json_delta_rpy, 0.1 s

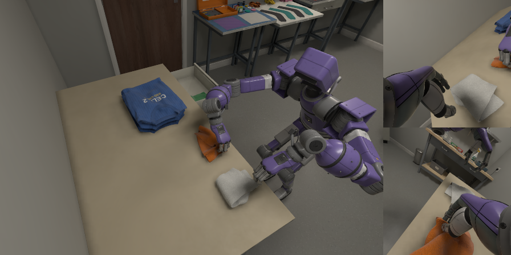R 618 -46 835, -1 0 -100, 3 100 0, 4, tips 17 41 123, 22 59 126, 4 60 125, -12 54 122. L 617 216 948, 14 -3 -99, -98 17 -14, 43, tips 15 -18 124, 21 -76 126, 4 -76 126, -13 -76 122. Base. Camera 1089 473 1697, -34 -60 -73, -88 48 2

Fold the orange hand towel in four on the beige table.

{"right": {"position": {"x": 0.0, "y": 0.0, "z": 2.9}, "grip": 0.00}}
